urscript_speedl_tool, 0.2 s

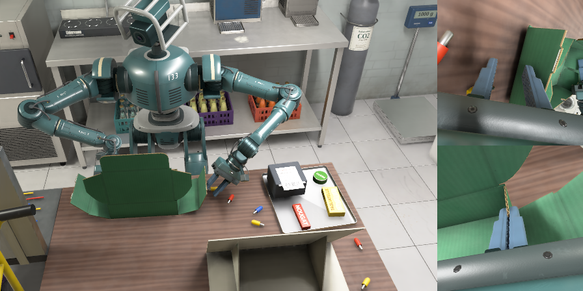R -392 1074 990, 5 47 -88, -100 0 -6, 2. L -31 1083 1038, -64 71 -31, -73 -68 -6, 36. Base. Camera 1132, 0 64 77, 100 0 0

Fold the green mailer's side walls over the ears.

speedl(in_tool([0.000, 0.000, 0.000, 0.00, 0.00, 0.00]), a=5) # right
rq_move(255) # right
speedl(in_tool([0.002, 0.014, -0.002, 0.04, -0.02, 0.02]), a=5) # left
rq_move(171) # left
set_base([0.000, 0.000, 0.00])
